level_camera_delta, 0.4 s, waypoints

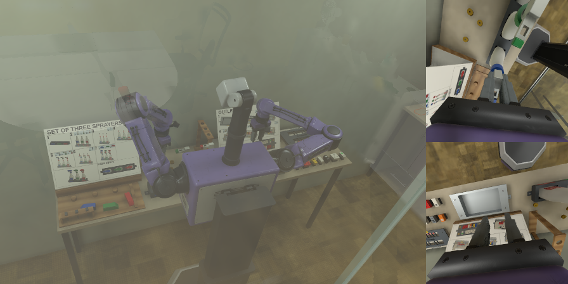R 365 1087 1323, 0 100 1, -93 0 -37, 34. L -117 1092 1155, 0 100 0, 58 0 -82, 16. Base. Camera 1361, 8 65 76, 99 -12 0

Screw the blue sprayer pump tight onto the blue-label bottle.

R500500500 L500501500500598500484 B500500500
